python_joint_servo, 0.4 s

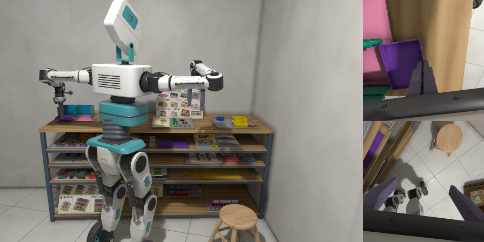R joints 102 76 -84 124 -78 102 -102, 348 -330 239, 0 0 -100, -48 -88 0, 128. L joints 89 119 -106 80 -86 71 -90, 136 721 61, 3 1 -100, -77 -64 -3, 2. Torso joints 384. Base. Camera -1091 -1035 565, 84 47 -26, 49 -87 2
right.servo_j([1.775, 1.332, -1.472, 2.160, -1.364, 1.786, -1.783])
right.gripper.move(0.128)
left.servo_j([1.551, 2.072, -1.855, 1.404, -1.498, 1.246, -1.565])
left.gripper.move(0.002)
torso.move(0.384)
base.move(0.000, 0.000, 0.000)

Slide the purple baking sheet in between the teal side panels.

left.servo_j([1.555, 2.056, -1.851, 1.380, -1.483, 1.247, -1.570])
left.gripper.move(0.000)
